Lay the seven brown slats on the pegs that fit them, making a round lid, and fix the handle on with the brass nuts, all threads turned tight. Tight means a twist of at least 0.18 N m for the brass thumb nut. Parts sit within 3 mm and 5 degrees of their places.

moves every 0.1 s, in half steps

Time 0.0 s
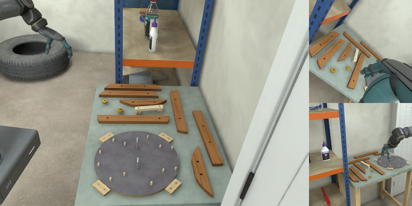C535 R411623504500600500599500490081t513490603i518589604m503590605e371576426

R501498498
B502503501
B506510504
B513521508
R504502501 B519532512
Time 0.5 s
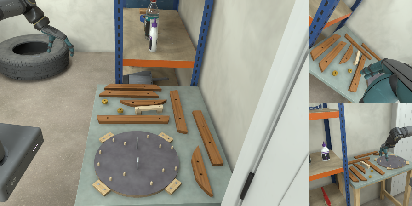C535 R413623509500600500600500491081t513490603i518589604m503590605e373576430

B525542516
B530550519
B533556521
B535559522
B536561522
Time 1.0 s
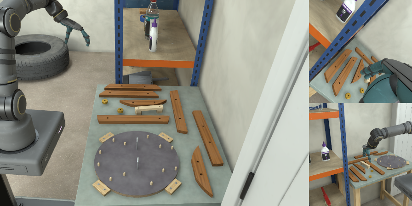C535 R423623538500600500600500498081t513490603i518589604m503590605e388576455

B536560522
B533557521
B530551520
B526544517
B521535513
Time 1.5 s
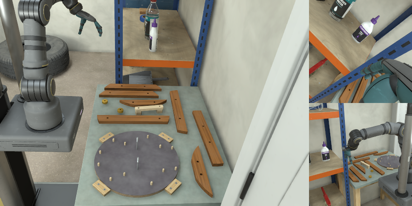C535 R432623567500600500600500505081t513490603i518589604m503590605e403576482

B515525509
B509514505
hold
hold
hold
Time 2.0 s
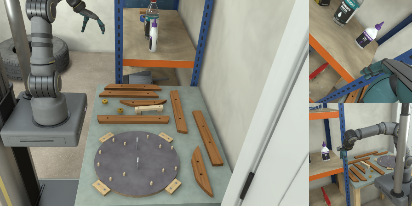C535 R433623573500600500600500506081t513490603i518589604m503590605e406575490

hold
hold
hold
hold
R501478498t500505501i500495501m500494500
R501456498t500511501i500489501m500489500
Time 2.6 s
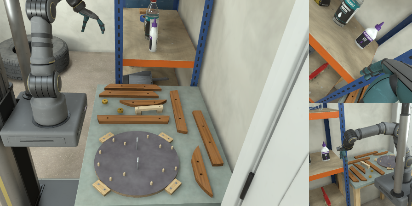C535 R433622573500600500600500506081t513492604i518586605m503587605e406576490

R502440497i500488501m500488500
R502442497t500509500i500492500m500493500
R502460497t500510501i500495501
R501478498t500502500i500499500m500498500
Rt500506500i500497500m500498500
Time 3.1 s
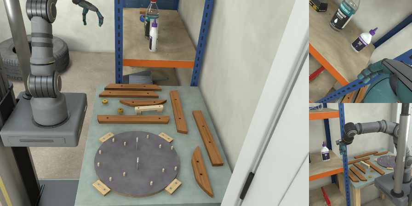C535 R433614573500600500600500506059t513505605i518575606m503578605e406576490

Rt501519498i500488499m500493499
Rt500500499i500499500m500497500
Rt500496500
hold
R502498497
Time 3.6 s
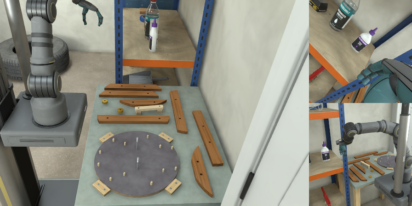C535 R433613573500600500600500506055t513506605i518573606m503574605e406576490

R505498496
hold
R505498496
hold
R502498497
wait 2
R501494498
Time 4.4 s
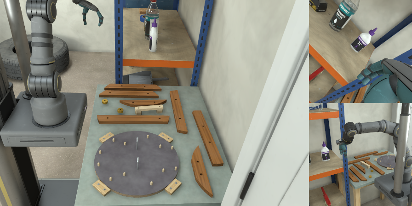C535 R433613573500600500600500506056t513505605i518574606m503574605e406576490

R501482498e500484500
R501464498e500466500
R502446497e500450500
R502434497e499444502
R502432497e499444502
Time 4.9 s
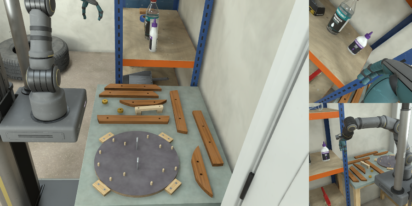C535 R433605573500600500600500506056t513505605i518574606m503574605e406570490

R503436500e499444502
R501442498e500444500
R501444498e500444500
R501452498e501444498
R502468497e501456498
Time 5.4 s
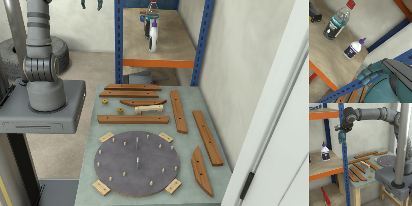C535 R433593573500600500600500506056t513505605i518574606m503574605e406558490

Re501474498
hold
hold
hold
R505508481
R506520462502504501500
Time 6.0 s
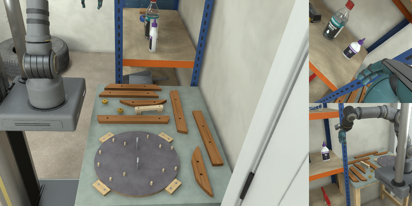C535 R433593572500600500600500506056t513505605i518574606m503574605e406555490

R513538434500506500500
R520550412500508500500
R530562395500508500500
R540568385500510500500
R553572382500512500500
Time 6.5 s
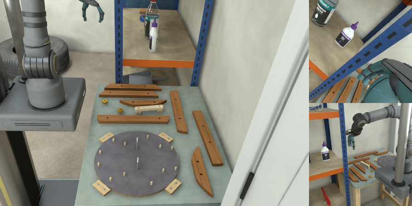C535 R438604554500600501600500501056t513505605i518574606m503574605e408551474

R559574384499512502500
R566576387499516502500
R568576391499518502500
R572580396500526500500
R574586403500534500500
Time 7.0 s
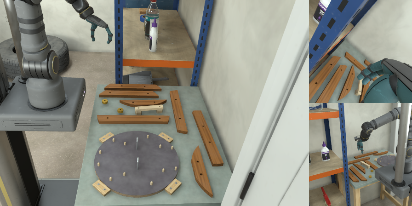C535 R450618534500600501600500490056t513505605i518574606m503574605e410550459

R580594418500546500500
R587598436500556500500
R594602453500568500500
R597604466498576499500
R600606471498580499500e539528650
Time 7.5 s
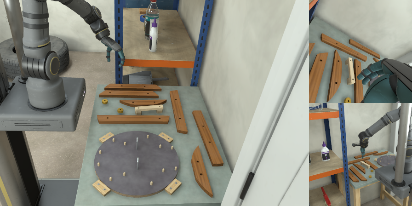C535 R469640521500600500585500448056t513505605i518574606m503574605e412550471

R601606474500580500500e546546654
R601606474501580498500e557562646
R599606475501580498500
R599608472501580498500
R597608471500578500500
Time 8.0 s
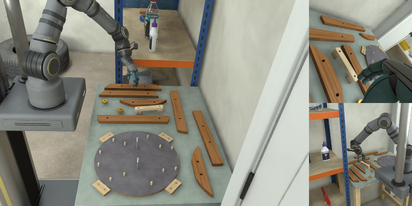C535 R489661517500600500545500410056t513505605i518574606m503574605e424563500

R588602467500570500500
R575592467500558500500
R553576473501542498500
R532558481501526498500
R516536489
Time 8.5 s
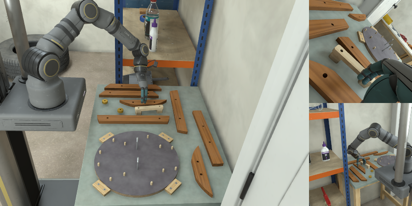C535 R501678512500600500512500401056t513505605i518574606m503574605e440581510

hold
hold
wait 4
R498498499
hold
hold
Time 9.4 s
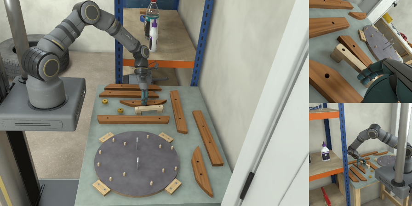C535 R501679511500600500511500401056t513505605i518574606m503574605e441582511

hold
R501500498
R502502501
R503506502
R503510502
R502512501
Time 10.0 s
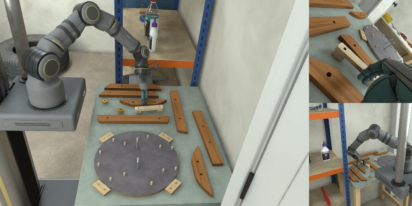C535 R502680512500600500511500401056t513505605i518574606m503574605e441583511

R501512498
R501512498
R501514498
R501514498
R500514497
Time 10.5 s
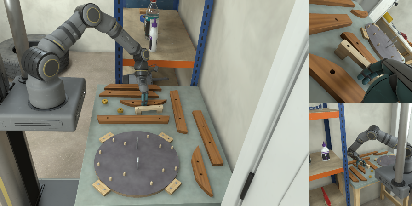C535 R502683512500600500511500401056t513505605i518574606m503574605e442585512

R500514497
R500514497
R501514498
R501514498
R501514498
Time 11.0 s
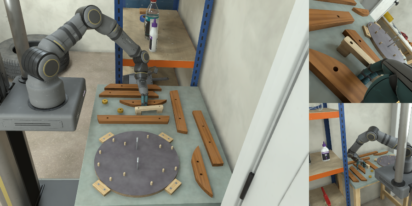C535 R502686512500600500511500401056t513505605i518574606m503574605e443587512

R501514498
R501498498i500500499
hold
hold
hold
hold
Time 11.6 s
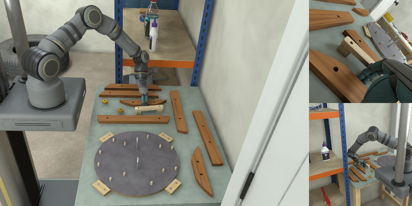C535 R502686512500600500511500401056t513505605i518573605m503574605e443587512

hold
Rt500504500i500493500m500495500
R498496499t500510500i500488501m500489500
Rt500511500i500487501m500488500
R500492500t500511500i500495500m500493500
R501478498500496500500t500498500m500495500
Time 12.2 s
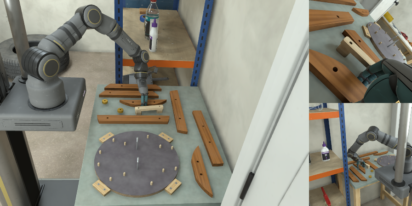C535 R502685512500600500511500401039t513512605i518564606m503564606e443587512

R504460498500490500500t500506499i500493499m500498499
R509436492500476500500t501521495i499483496m500493498
R515424477500462500500t503536488i499476493m500489496
R527430445500450500500t504539486i499475491m500488496
R536446409500444500500t504539485i500473490m501486495
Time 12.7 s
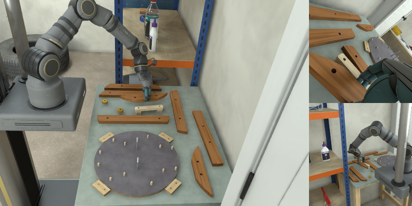C535 R505673508501600500532500405036t513514604i517562605m503563605e438577508

R543466382499440502500m501486496
R546482367499440502500t503536487i499474491
R547492362499438502500t503532490i496478493m500488497
R546498361500438500500t504527492i496481494m499489497
R544500360500438500500t504523495i499483496m500491498
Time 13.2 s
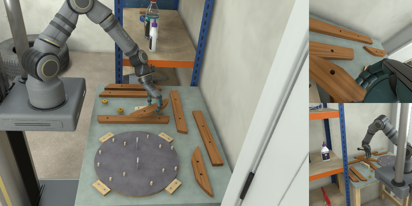C535 R514670482500600500568500427036t512513605i518561605m503562605e439568498

R544500360500438500500t503520496i499486497m500493498
R544500360500440500500t502518496i500487497
R544502360501440498500t501517497i500488498m501495499
R544502360501440498500t501519496i500487497m501494498
R546504361501440498500t502527493i499482495m501492497e549500354
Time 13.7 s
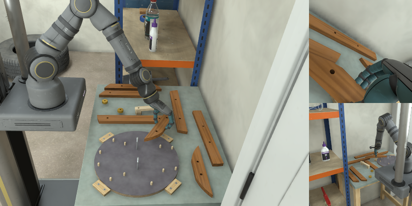C535 R522671457499600500590500457037t513512604i518561606m503562605e447566483

R547504360500438500500t502531491i499479494m500490497e542510336
R547506360501440498500t503534490i499478493m500489497e538526351
R541514370501444498500t503535489i498477493e539544384
R532524386500452500500t503534489
R523532417500464500500t503532490i498479493
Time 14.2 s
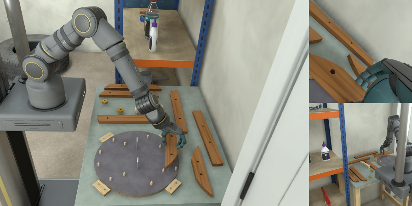C535 R531674429500600500600500499036t513513604i517561606m503562605e456571456

R514534445500478500500t502529492i500480494m501491497
R507526470t502526493i500482495m501492498
R503514487500496500500t502524494i500483496
Rt501522495i500485496m500493498
Rt501521495
Rt501521496i499486497
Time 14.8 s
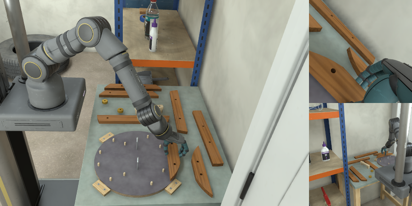C535 R532677424500600500600500507036t513513604i518561606m503562605e460577451

hold
R503502500500500500500t501527494i499483496m501492498
R508500499500498500500t501529493i500481495
R510500500500496500500t501530491i500480494m501491497
R508504499i499481494
R504508501500498497500t502529492
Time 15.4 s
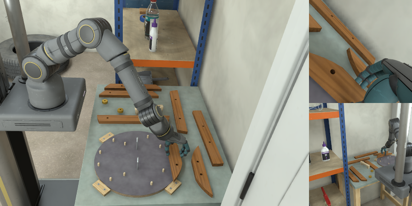C535 R534678424500600500600500509036t512513604i518561605m504562605e460578451

R501512498t503528493
R501514498
R501498498i499483495m500492498
hold
hold
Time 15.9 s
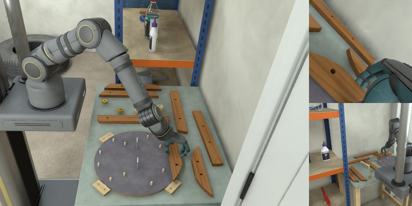C535 R534678424501600500600499509036t513512604i518561605m504561605e460578451

R500500500
hold
hold
R500498500500502500500
R500496500
R499498502500504500500t502527494
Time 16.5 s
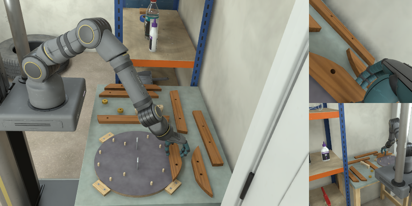C535 R534678424501600500600499508036t513512604i517561605m503561605e460578451

R499502502
R500508500
R500512500
R500514500
R500514500
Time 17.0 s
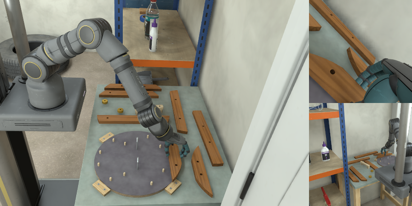C535 R534679424501600500600499507036t513512605i517561605m503561605e460578450

R500510500
R500506500
Ri500484496
hold
hold
Rt502526494m500492498
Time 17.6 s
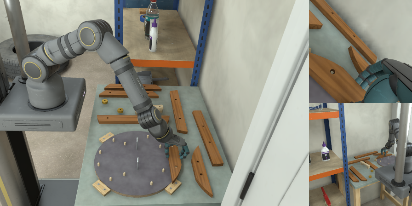C535 R534681424501600500600499507036t513512605i518561605m503562605e461579450

hold
R500500500t502525494
Ri499484496
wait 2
R500502500t501514498i499491498m500496499
Rt500501500i500499500m500499500
Rt500499500i500501500m500501500
R500500500t500499500i500502500m500502500
R500500500502500501500t500499500i500502500m500502500
R500494500t500498500i500502500m500503500
R504482498t500493500i500508500m500507500
R511466496t500493500i500510500m500509500
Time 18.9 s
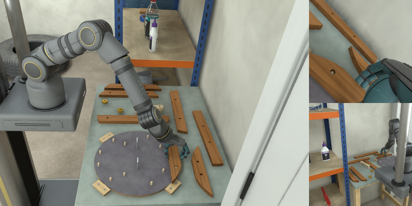C535 R534680424501600500600499507045t513508605i518565606m503566605e461579450

R531452486t500496500
R557448475
R585462462t500501500
R601484454
R597514456
